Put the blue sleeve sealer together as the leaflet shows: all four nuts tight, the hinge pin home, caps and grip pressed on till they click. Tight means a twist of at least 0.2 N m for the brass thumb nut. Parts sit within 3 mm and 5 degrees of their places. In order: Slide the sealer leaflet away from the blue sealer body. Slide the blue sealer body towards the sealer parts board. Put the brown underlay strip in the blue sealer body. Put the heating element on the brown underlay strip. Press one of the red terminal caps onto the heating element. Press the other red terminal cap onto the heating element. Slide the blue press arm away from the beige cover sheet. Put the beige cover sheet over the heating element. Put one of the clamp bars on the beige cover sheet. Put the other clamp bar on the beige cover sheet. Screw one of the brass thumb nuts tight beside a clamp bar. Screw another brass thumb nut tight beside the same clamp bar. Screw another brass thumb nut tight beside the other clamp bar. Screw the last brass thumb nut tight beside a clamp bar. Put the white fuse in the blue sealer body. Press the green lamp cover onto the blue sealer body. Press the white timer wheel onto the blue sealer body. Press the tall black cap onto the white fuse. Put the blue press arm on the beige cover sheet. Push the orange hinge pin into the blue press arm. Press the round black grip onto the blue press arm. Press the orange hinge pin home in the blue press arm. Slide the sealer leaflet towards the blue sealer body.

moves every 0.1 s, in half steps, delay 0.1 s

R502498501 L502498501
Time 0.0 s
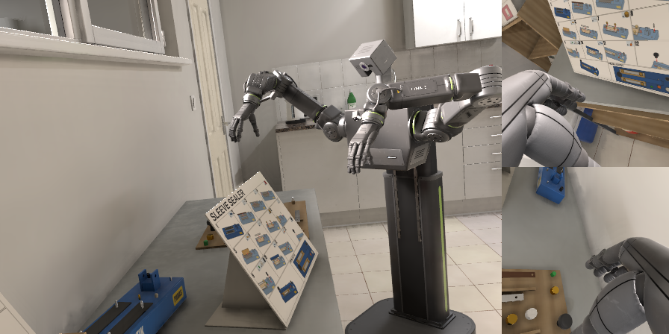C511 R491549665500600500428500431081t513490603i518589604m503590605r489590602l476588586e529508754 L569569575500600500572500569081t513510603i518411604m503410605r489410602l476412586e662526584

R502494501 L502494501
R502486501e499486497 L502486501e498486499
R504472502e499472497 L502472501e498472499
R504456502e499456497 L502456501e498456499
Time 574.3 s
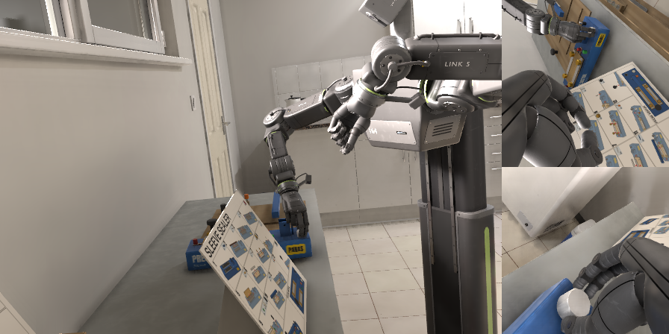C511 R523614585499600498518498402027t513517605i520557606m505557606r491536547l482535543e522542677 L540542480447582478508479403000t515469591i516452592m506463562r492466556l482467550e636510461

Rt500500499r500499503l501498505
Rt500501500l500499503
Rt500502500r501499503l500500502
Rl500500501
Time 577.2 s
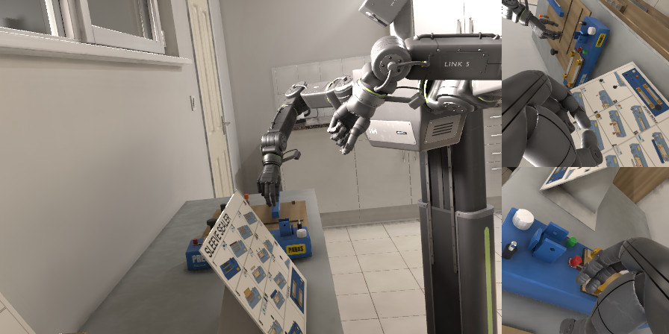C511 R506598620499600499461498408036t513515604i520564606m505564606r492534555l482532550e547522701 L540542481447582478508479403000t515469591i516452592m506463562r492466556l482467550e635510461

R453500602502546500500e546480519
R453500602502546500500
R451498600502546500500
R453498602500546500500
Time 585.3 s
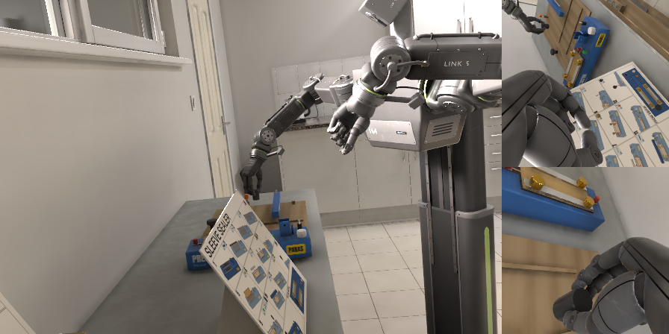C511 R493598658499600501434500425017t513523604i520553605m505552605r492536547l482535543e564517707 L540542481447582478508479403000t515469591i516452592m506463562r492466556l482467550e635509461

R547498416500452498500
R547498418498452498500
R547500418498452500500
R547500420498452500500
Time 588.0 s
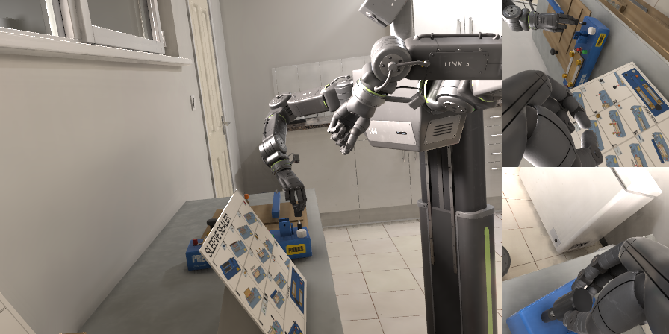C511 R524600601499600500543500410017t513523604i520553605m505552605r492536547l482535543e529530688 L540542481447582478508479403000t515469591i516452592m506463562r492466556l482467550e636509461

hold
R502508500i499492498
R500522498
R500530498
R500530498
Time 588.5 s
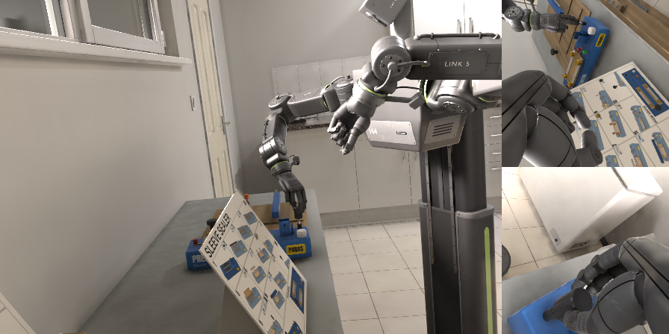C511 R524602601499600500543500410017t513523604i520553606m505552605r492536547l482535543e528530688 L540542480447582478508479403000t515469591i516452592m506463562r492466556l482467550e636509461

R502524500
R502516500
R502508500
R502506500
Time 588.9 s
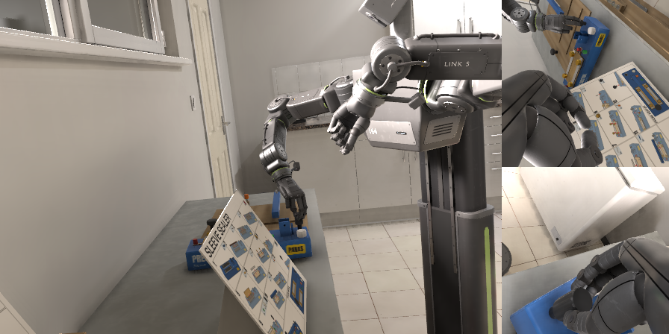C511 R523606601500600500543500410017t513523604i520553606m505552605r492536547l482535543e527532686 L540542480447582478508479403000t515469591i516452592m506463562r492466556l482467550e636509461

R502504502
R502504502
R502504502
R500506502
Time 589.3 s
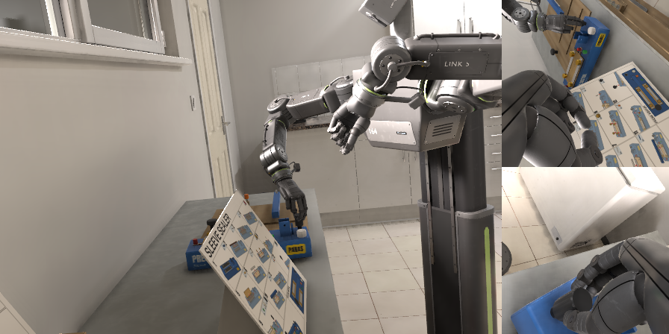C511 R523607601499600500543500410017t513523604i520553606m505552605r492536547l482535543e527532686 L540542480447582478508479403000t515469591i516452592m506463562r492466556l482467550e636509461

R500506502
R502506500
R502506500
R502506500
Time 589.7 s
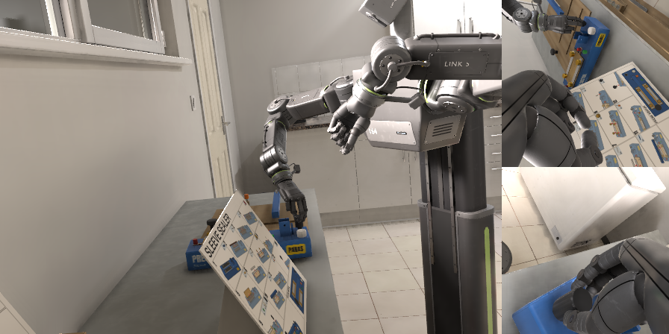C511 R523609601499600500543500410017t513523604i520553606m505552605r492536547l482535543e527533686 L540542480447582478508479403000t515469591i516452592m506463562r492466556l482467550e636509461

R502506502
R502506502
R502506502
R502506500
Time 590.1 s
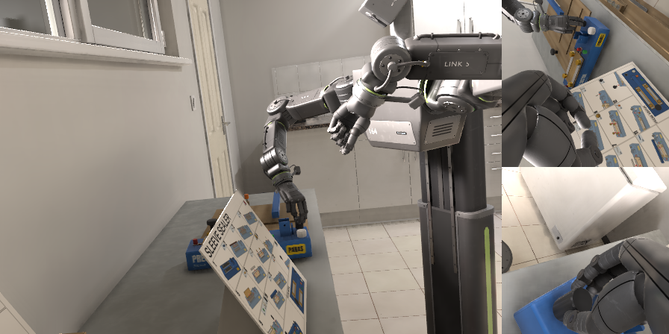C511 R523610601499600500543500410017t513523604i520553606m505552605r492536547l482535543e527533685 L540542480447582478508479403000t515469591i516452592m506463562r492466556l482467550e636509461

R502506500
R502506500
R502506502
hold
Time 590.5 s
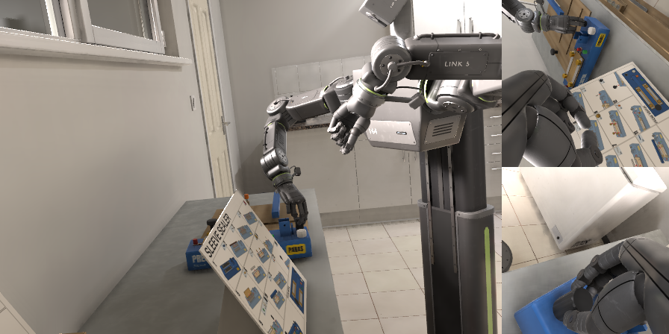C511 R524611601499600500543500410017t513523604i520553606m505552605r492536547l482535543e526534685 L540542481447582478508479403000t515469591i516452592m506463562r492466556l482467550e636509461

hold
R500506502t502522493i498488496m499491497
R500508502t503527490i497485495m499489495
R500510502
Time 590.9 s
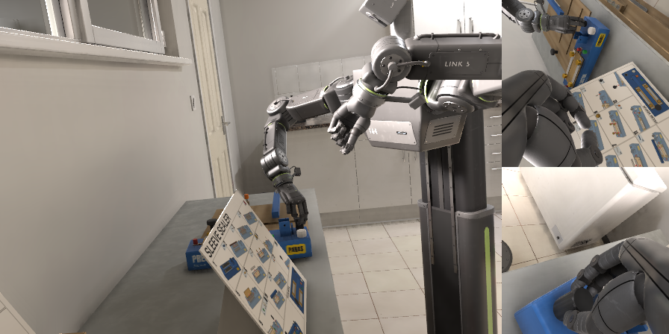C511 R524611601499600500543500410016t513523604i521553606m505551605r492536547l482535543e526534685 L540542480447582478508479403000t515469591i516452592m506463562r492466556l482467550e636509461

Rt504527489m500488495
R500508500m500489495
hold
R500510500
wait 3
Rt503527489i498485494m500490496
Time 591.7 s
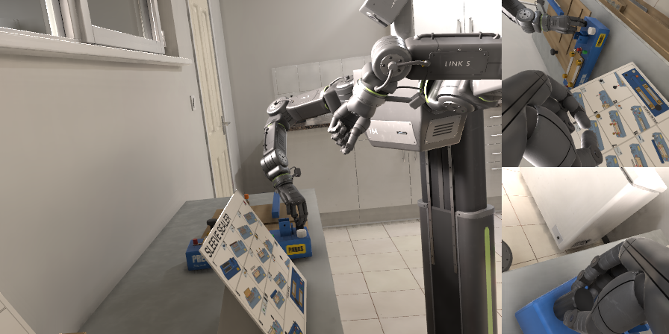C511 R523611601499600500543500410015t513523604i520552606m504550605r492536547l482535543e526534685 L541542481447582478508479403000t515469591i516452592m506463562r492466556l482467550e635509461

R500510502
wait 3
R502500500
R502490500
R502490500
hold
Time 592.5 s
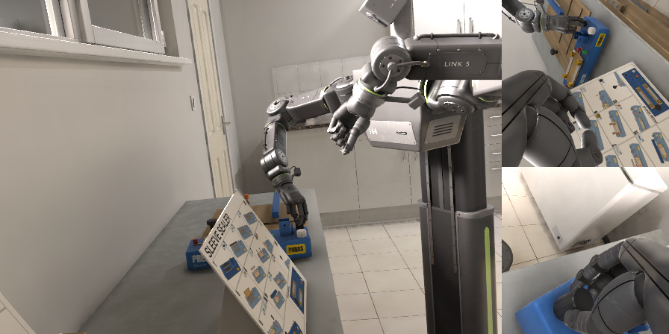C511 R523611601500600500543500410015t513523604i521552605m504551605r492536547l482535543e526534685 L540542481447582478508479403000t515469591i516452592m506463562r492466556l482467550e635509461

R502492500
hold
hold
R502498500
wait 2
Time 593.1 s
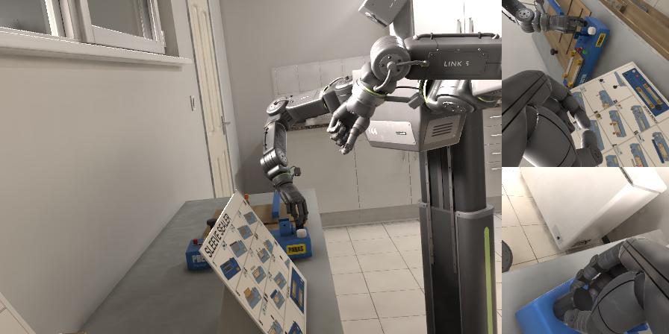C511 R523611601499600500543500410015t513523604i521552606m504551605r492536547l482535543e526534685 L540542481447582478508479403000t515469591i516452592m506463562r492466556l482467550e636509461

hold
R502498500
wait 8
Rt501516495i498491497m500494497
R502494500t500501500i500499500m500499500
R502492500t500499500i500501500m500501500
Rt500499500i500502500m500502500
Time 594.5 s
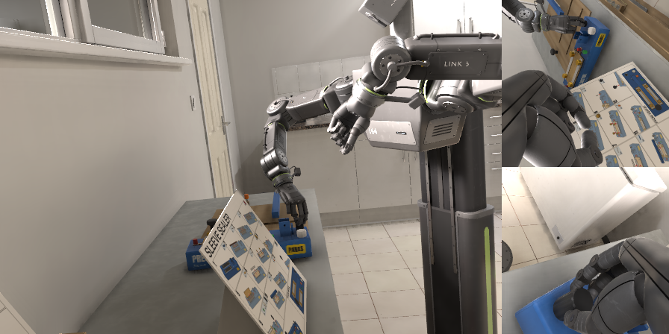C511 R524611601499600500543500410016t513523604i522552606m504551606r492536547l482535543e526534685 L540542481447582478508479403000t515469591i516452592m506463562r492466556l482467550e636509461

Rt500499500i500502500m500502500
Rt500498500i500502500m500503500
Rt500494500i499507500m500508500r500499502l500500501
Rm501507500r500499503l501497503
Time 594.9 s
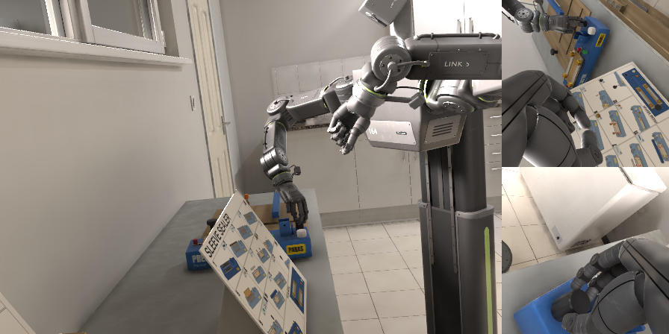C511 R523610601499600500543500410022t513520605i522555606m504553606r492536547l482535543e527533685 L540542481447582478508479403000t515469591i516452592m506463562r492466556l482467550e636509461

Rt500498500l500499503
Rt500501500r500499505l501498504
Rt500502500i499500499
Rt500502500r500499504l501499503
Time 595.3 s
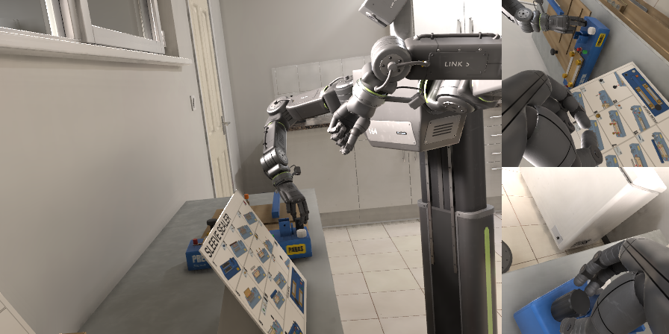C511 R524610601499600500543500410032t513516604i521561606m505560606r492534551l482534546e527533685 L540542480447582478508479403000t515469591i516452592m506463562r492466556l482467550e636509461

hold
R500496500r500500502
R500492500l500500501
R502486502
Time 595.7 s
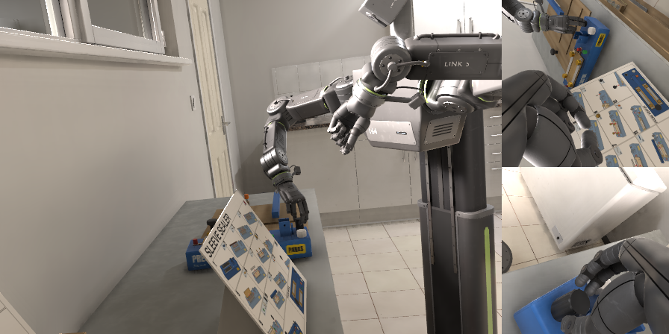C511 R523610601499600500543500410030t513518604i520561605m505560606r492534555l482533549e527533685 L540542480447582478508479403000t515469591i516452592m506463562r492466556l482467550e636509461

R502480502
R502472502
R502472502
hold
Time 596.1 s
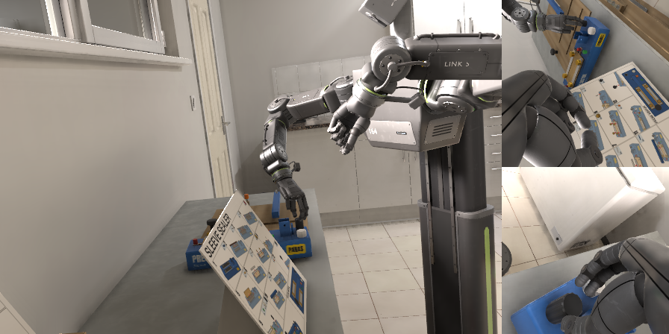C511 R523606601499600500543500410030t513518604i520561605m505560606r492534555l482533550e527532686 L540542480447582478508479403000t515469591i516452592m506463562r492466556l482467550e636509461

R502490500
hold
hold
hold
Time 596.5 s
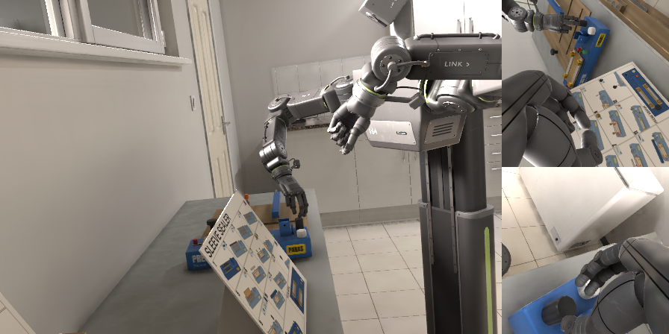C511 R523604600499600500543500410030t513518604i520561605m505560606r492534555l482533550e528532687 L540542480447582478508479403000t515469591i516452592m506463562r492466556l482467550e636509461

R500484504t500495500i500505500m500505499
R499468508500504500500
R491462527500516500500
R483468546500528500500
R475482565500538500500
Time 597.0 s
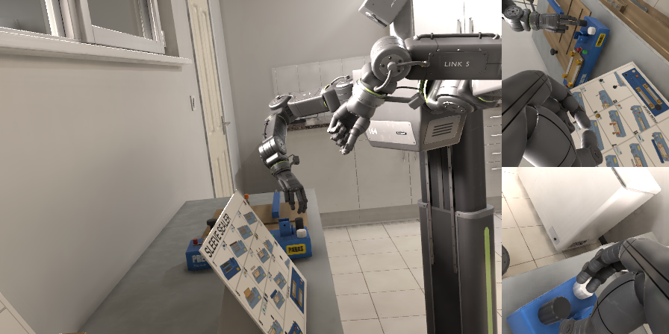C511 R523600602499600500540500408039t513514604i520565605m505565605r492534555l482533550e530530689 L540542480447582478508479403000t515469591i516452592m506463562r492466556l482467550e636509461

R471492576500544500500
R467498582500546500500
R467498582500548500500
R467500582500548500500
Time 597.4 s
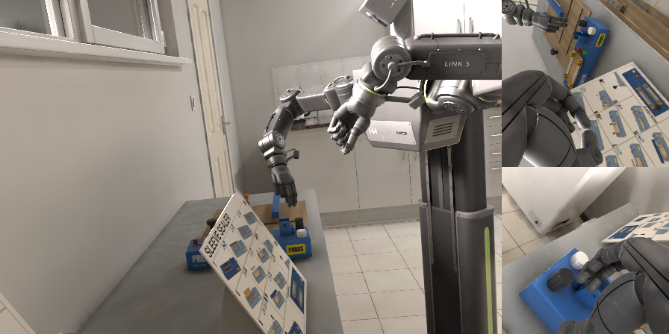C511 R518598614499600500516500401040t513513604i520566605m505565605r492534555l482533550e541525698 L540542481447582478508479403000t515469591i516452592m506463562r492466556l482467550e636509461

R467500582500548500500
R467500582500548500500
R467500582500548500500e559482523
R469498582500548500500e556484518
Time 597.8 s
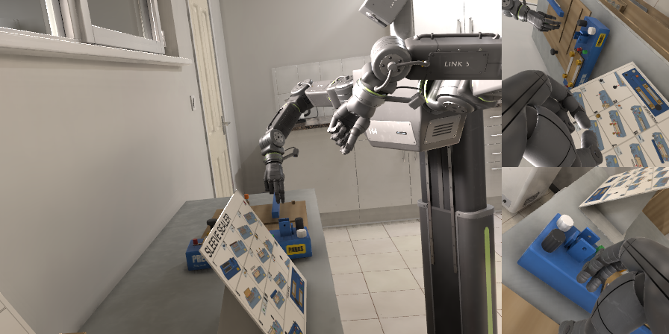C511 R512598628500600500487500401040t513513604i520566605m505565605r492534555l482533550e553520703 L540542481447582478508479403000t515469591i516452592m506463562r492466556l482467550e635509461

R469498582500548500500e552486514
R473498584500548500500e548484511
R477500583502548500500e552484512
R484500584502546502500e552482510
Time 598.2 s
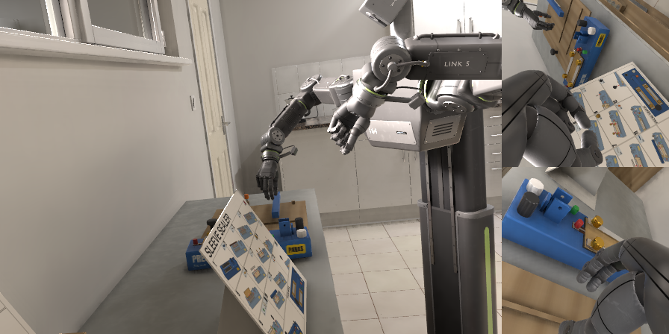C511 R506598642500600499460499409040t513513604i520566605m505565605r492534555l482533550e562518706 L540542481447582478508479403000t515469591i516452592m506463562r492466556l482467550e635509461

R490500584500546502500
R496498585500548502500
R502498586500548500500
R508498588500548500500
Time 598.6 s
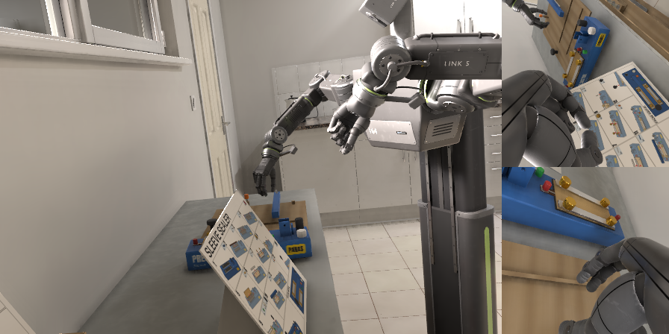C511 R503598657499600499435499424040t513513604i520566605m505565605r492534555l482533550e571515708 L540542481447582478508479403000t515469591i516452592m506463562r492466556l482467550e635509461

R512500587500548500500
R514500587500548500500
R514500587502548500500e534474496
R514498589502548500500
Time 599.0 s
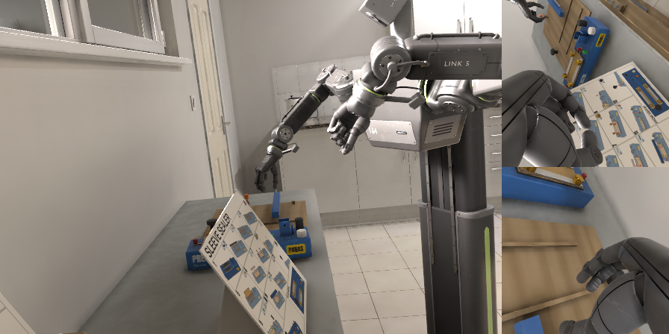C511 R505598672500600499416499446040t513513604i520566605m505565605r492534555l482533550e578510708 L540542481447582478508479403000t515469591i516452592m506463562r492466556l482467550e635509461

R516498589500548500500
R516498589500546500500
R516500587500546500500
R514502589502548500500
